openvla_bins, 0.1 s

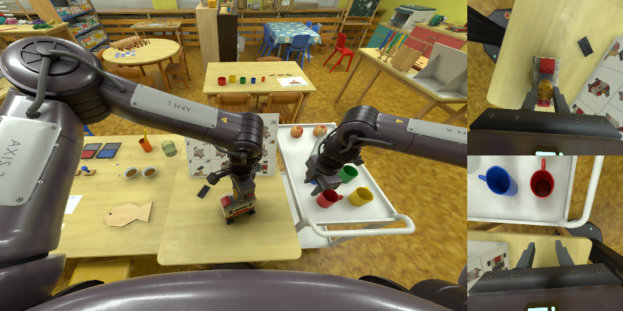R 282 114 570, 0 64 77, 19 75 -63, 41. L 15 128 547, -5 66 75, -38 -71 59, 30. Base. Head -1 50. Camera 668, 0 -64 -77

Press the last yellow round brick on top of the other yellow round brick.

128 128 128 128 128 128 95 128 128 129 128 128 128 1 128 128 128 128 128
